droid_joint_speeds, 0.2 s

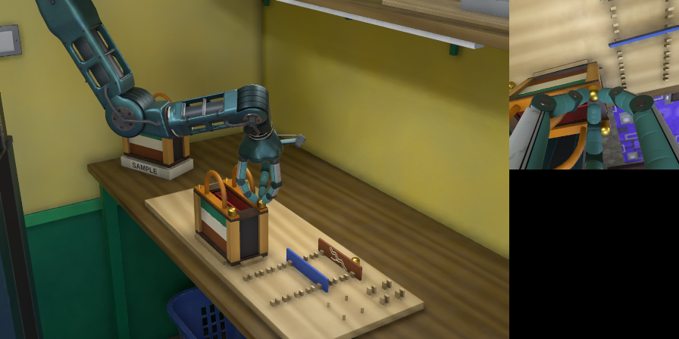R joints 20 22 83 40 -102 100, 498 -82 176, 0 -1 -100, -35 -94 1, 13, tips 0 -15 153, 12 7 153, -13 7 153. Torso joints 823. Base. Camera 332 -1420 813, 10 91 -39, 99 -12 -1

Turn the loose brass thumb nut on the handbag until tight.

[-0.04, 0.29, -0.52, -0.04, -0.68, -1.22, 0.91, 0.000, 0.000, 0.000, 0.000, 0.000, 0.000, 0.000, 0.000, 0.000, 0.000, 0.000, 0.000, 0.00]
